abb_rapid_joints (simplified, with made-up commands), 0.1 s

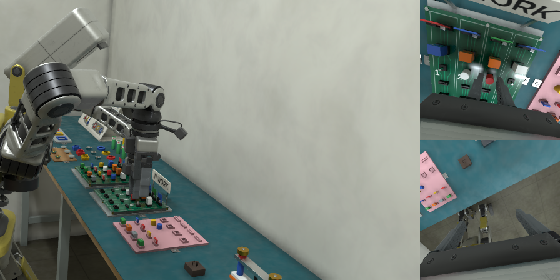R joints -14 131 34 123 -49 81 -133, 321 -243 284, 0 0 -100, 0 -100 0, 110. L joints 98 67 -116 112 -94 72 -123, 392 315 45, 0 0 -100, 23 -97 0, 28. Torso joints 380. Base. Camera 133 -1406 695, 28 93 -24, 96 -26 12
T_ROB_R: MoveAbsJ [-13.6,130.7,33.9,122.9,-48.9,80.5,-133.4], v10, fine, tool0;
T_ROB_R: g_MoveTo 110.0;
T_ROB_L: MoveAbsJ [98.4,67.5,-115.9,111.5,-93.7,71.9,-122.7], v10, fine, tool0;
T_ROB_L: g_MoveTo 28.4;
Set_torso [380.1];
Set_base [0.0,0.0,0.0];

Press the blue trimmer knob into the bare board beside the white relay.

T_ROB_R: MoveAbsJ [-13.6,130.6,33.9,122.7,-48.8,80.7,-133.5], v10, fine, tool0;
T_ROB_L: MoveAbsJ [102.2,65.1,-115.9,112.3,-90.8,74.3,-122.4], v200, fine, tool0;
Set_torso [378.9];
Set_base [-0.1,0.0,0.0];
